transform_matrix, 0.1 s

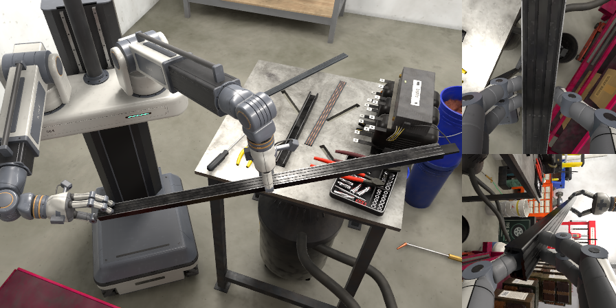R 544 9 144, 18 97 -18, 4 18 98, 4, tips 0 -13 145, 12 8 145, -12 8 145. L 623 419 218, -1 16 -99, 98 -17 -4, 29, tips 0 22 145, 12 -24 146, -12 -24 146. Camera 1232 178 1010, -67 16 -73, 25 97 -2
right matrix: -0.983 0.045 0.175 0.544 0.181 0.177 0.967 0.009 0.012 0.983 -0.182 0.144; gripper: 0.004; thumb: 0.000 -0.013 0.145; index: 0.012 0.008 0.145; middle: -0.012 0.008 0.145
left matrix: 0.177 0.984 -0.015 0.623 0.972 -0.173 0.160 0.419 0.155 -0.043 -0.987 0.218; gripper: 0.029; thumb: 0.000 0.022 0.145; index: 0.012 -0.024 0.146; middle: -0.012 -0.024 0.146

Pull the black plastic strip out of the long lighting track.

right matrix: -0.984 0.044 0.175 0.538 0.180 0.175 0.968 -0.027 0.012 0.984 -0.180 0.138; gripper: 0.014; thumb: 0.000 -0.018 0.145; index: 0.012 0.015 0.145; middle: -0.012 0.015 0.145
left matrix: 0.175 0.984 -0.007 0.622 0.969 -0.171 0.179 0.417 0.175 -0.039 -0.984 0.219; gripper: 0.014; thumb: 0.000 -0.002 0.134; index: 0.012 -0.004 0.139; middle: -0.012 -0.003 0.138
